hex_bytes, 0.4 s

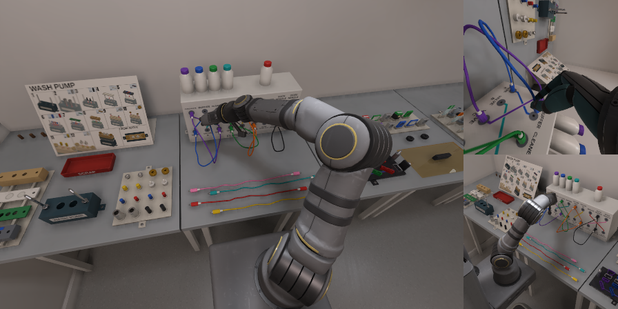R -89 488 560, -16 67 72, -97 1 -23, 0, tips 13 30 105, 14 45 106, 5 37 55. Base. Head -10 51. Camera 675, 0 78 63, 100 0 0

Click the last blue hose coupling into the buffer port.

7B77E28BE736882754FFF7FA7F48067FA80C806800800800800800800800800
